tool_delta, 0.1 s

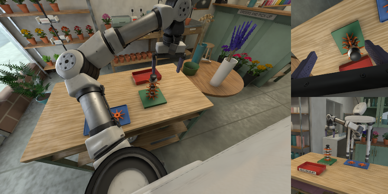R 99 266 409, 0 100 -1, -100 0 -9, 110. Base. Camera 560, 0 75 66, 100 0 0

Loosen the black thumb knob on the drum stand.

R457523508500499506500
